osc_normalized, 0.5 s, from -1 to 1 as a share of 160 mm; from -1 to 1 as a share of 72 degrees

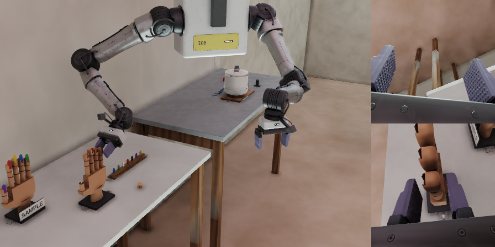R 324 -542 977, 61 -61 -50, -70 -71 1, 36. L 576 53 1051, 0 0 -100, 0 -100 0, 94. Camera 1875 -636 1719, -89 25 -38, 27 96 0

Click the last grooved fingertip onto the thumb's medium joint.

[-0.024, 0.071, 0.176, 0.030, 0.028, -0.052, 0.24, 0.000, 0.000, 0.000, 0.000, 0.000, 0.000, -1.00]
